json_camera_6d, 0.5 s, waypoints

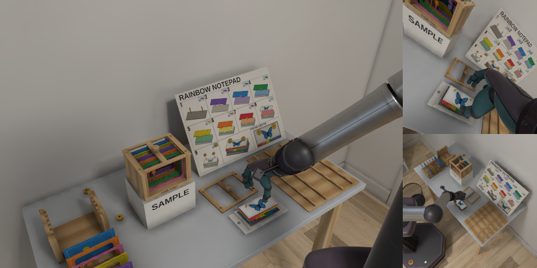R 162 167 988, 0 82 57, -52 -49 70, 57, tips 15 11 124, 24 82 125, 6 82 125, -10 40 66, -22 39 59. Base. Camera 811, -1 -82 -57
{"arm": {"position": [0.162, 0.167, 0.988], "rotation": [-0.854, 0.300, -0.425, -0.520, -0.486, 0.703], "gripper": 0.057, "thumb": [0.015, 0.011, 0.124], "index": [0.024, 0.082, 0.125], "middle": [0.006, 0.082, 0.125], "ring": [-0.010, 0.040, 0.066], "little": [-0.022, 0.039, 0.059]}, "base": [0.000, 0.000, 0.000]}

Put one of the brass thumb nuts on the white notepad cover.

{"arm": {"position": [0.070, 0.181, 0.906], "rotation": [-0.820, 0.387, -0.423, -0.569, -0.463, 0.680], "gripper": 0.057, "thumb": [0.015, 0.011, 0.124], "index": [0.024, 0.082, 0.125], "middle": [0.006, 0.083, 0.125], "ring": [-0.010, 0.040, 0.066], "little": [-0.021, 0.039, 0.059]}, "base": [0.000, 0.000, 0.000]}
